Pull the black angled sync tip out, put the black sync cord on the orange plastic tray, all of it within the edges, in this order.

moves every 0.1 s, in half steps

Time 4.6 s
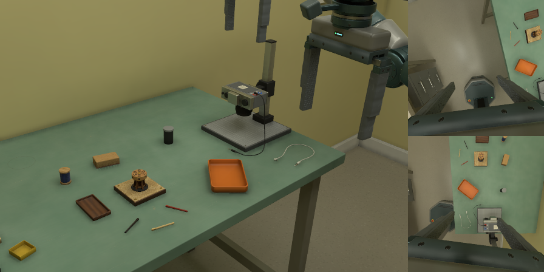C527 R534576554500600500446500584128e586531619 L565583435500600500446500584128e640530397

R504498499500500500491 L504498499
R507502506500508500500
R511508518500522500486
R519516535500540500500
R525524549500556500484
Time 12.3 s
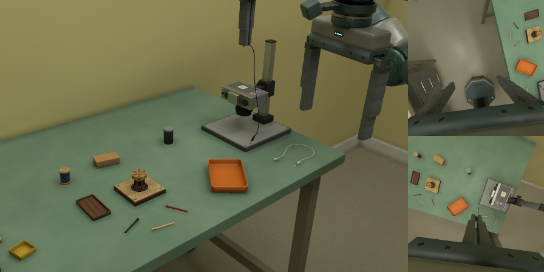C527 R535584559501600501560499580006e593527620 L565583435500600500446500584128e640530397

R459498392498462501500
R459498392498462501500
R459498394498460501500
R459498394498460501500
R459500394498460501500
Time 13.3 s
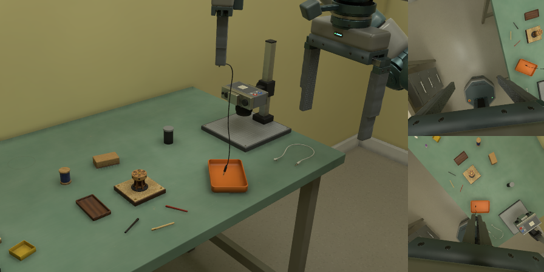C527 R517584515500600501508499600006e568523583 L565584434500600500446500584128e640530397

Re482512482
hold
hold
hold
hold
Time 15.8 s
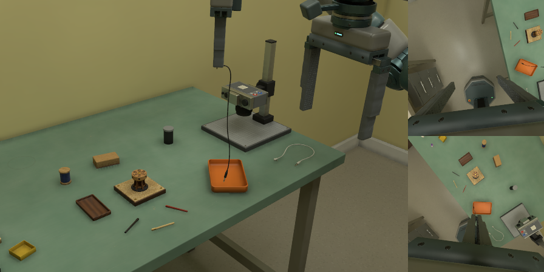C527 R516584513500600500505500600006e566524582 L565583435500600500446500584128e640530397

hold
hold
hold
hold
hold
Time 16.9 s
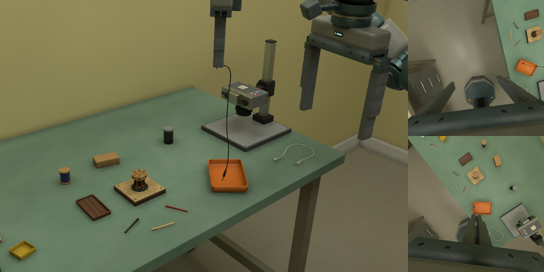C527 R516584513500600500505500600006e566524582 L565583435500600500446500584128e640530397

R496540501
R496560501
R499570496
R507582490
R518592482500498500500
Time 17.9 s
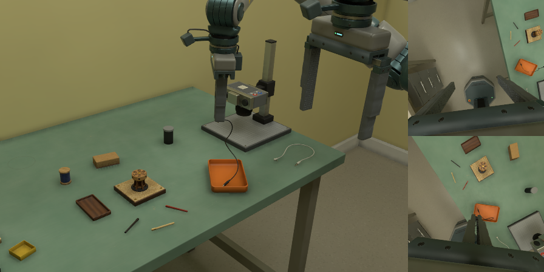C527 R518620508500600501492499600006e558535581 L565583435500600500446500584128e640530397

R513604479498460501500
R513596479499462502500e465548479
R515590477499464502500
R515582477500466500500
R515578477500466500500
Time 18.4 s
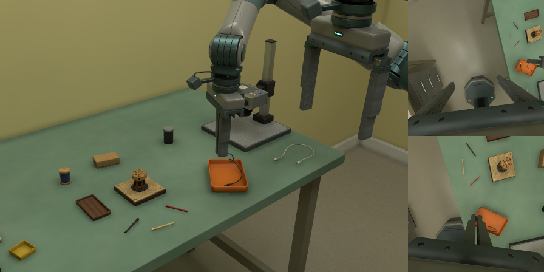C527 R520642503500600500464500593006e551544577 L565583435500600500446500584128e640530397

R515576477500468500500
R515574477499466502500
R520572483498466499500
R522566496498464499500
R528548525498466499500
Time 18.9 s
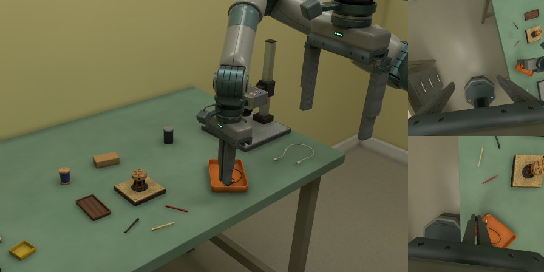C527 R524658499500600500442500581006e546551571 L565583434500600500446500584128e640530397

R533528552499466502500
R536512569499468502500
R536508574500470500500e514518573
R531510564501474498500e511522560
R523516549502476499500e507524546
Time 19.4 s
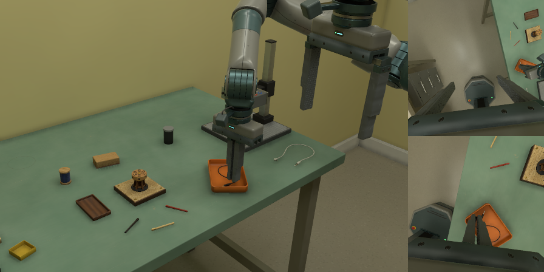C527 R530663511500600499425500566006e549555586 L565583435500600500446500584128e640530397

R514524529502482501500e500522521
R509530513502486501500e493520502
R505524504500492500500e492512491
Re494508492
hold
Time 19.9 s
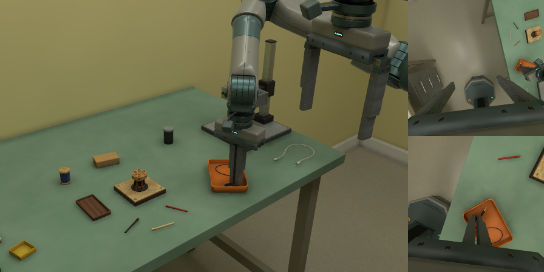C527 R532668516500600500418500557006e548558588 L565583435500600500446500584128e640530397

hold
hold
hold
hold
hold
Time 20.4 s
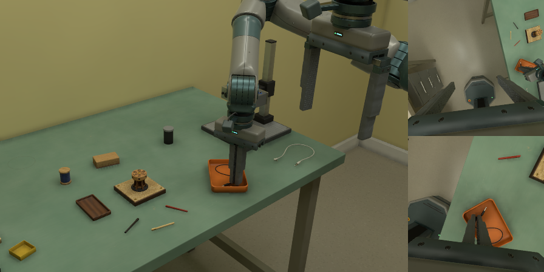C527 R532668516500600500418500557006e548558588 L565583435500600500446500584128e640530397

hold
hold
hold
hold
hold
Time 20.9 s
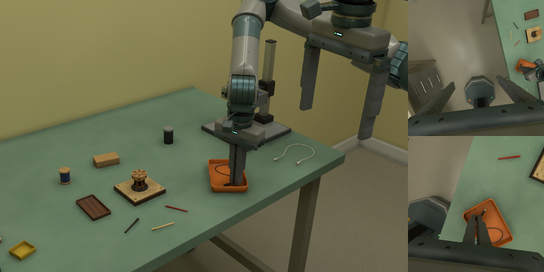C527 R532668516500600500418500557006e548558588 L565583435500600500446500584128e640530397

hold
hold
hold
hold
hold
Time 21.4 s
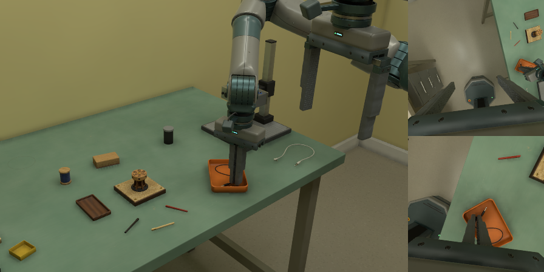C527 R532668516500600500418500557006e548558588 L565583435500600500446500584128e640530397

hold
hold
hold
hold
hold
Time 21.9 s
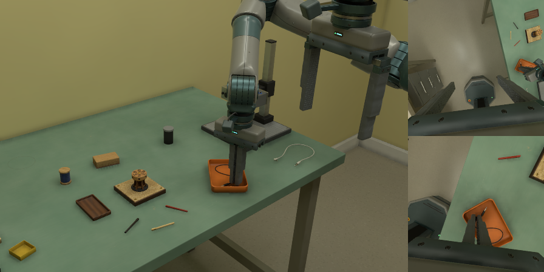C527 R532668516500600500418500557006e548558588 L565583435500600500446500584128e640530397

hold
hold
hold
hold
hold
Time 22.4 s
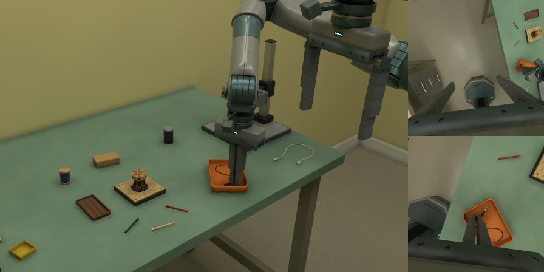C527 R532668516500600500418500557006e548558588 L565583435500600500446500584128e640530397

hold
hold
hold
R502498501500500500510
hold
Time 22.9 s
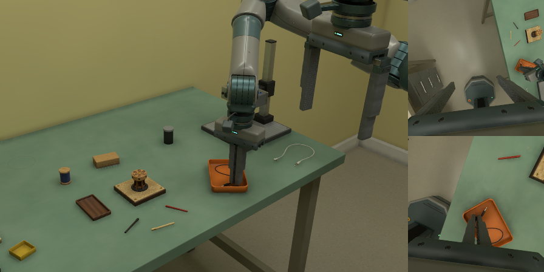C527 R532668516500600500418500557007e548558588 L565583435500600500446500584128e640530397

hold
hold
R502496499
R502478499
R504452499
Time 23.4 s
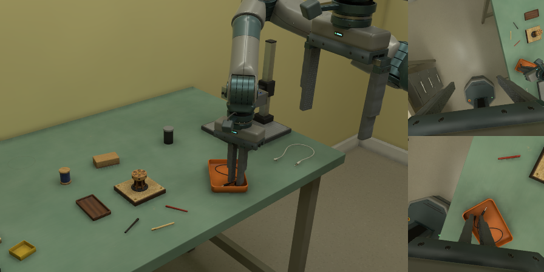C527 R532668516500600500418500557016e549558588 L565583435500600500446500584128e640530397

R508422500
R516402503
R524388505
R529382509502498501540
R529392509502500501540
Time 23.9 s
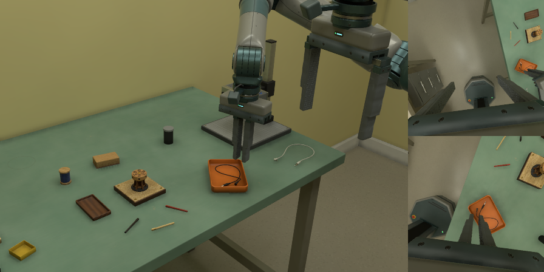C527 R535648517500600499418500557017e555549594 L565583435500600500446500584128e640530397

R525412507502500501540e523474520
R517444505501500498512e512488510
R510472503
hold
hold
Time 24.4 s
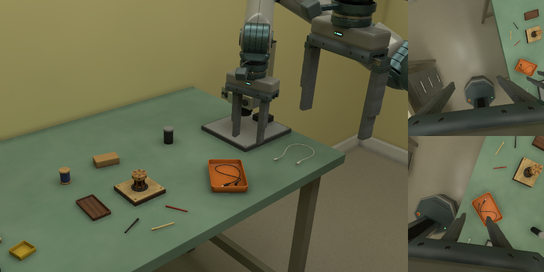C527 R538636518500600500418500557060e558546598 L565583435500600500446500584128e640530397

R502498499
hold
hold
hold
hold
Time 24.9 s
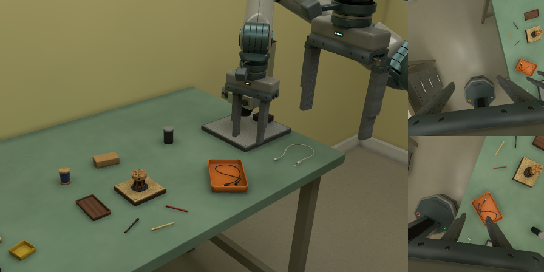C527 R538636518500600500418500557060e558546598 L565583435500600500446500584128e640530397

hold
hold
hold
hold
hold
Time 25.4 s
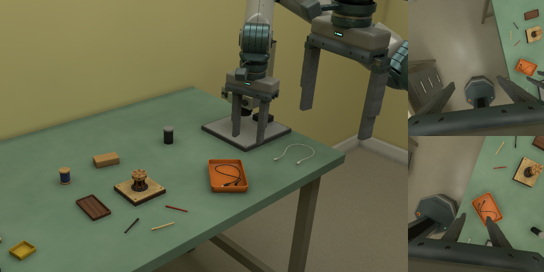C527 R538636518500600500418500557060e558546598 L565583435500600500446500584128e640530397

done
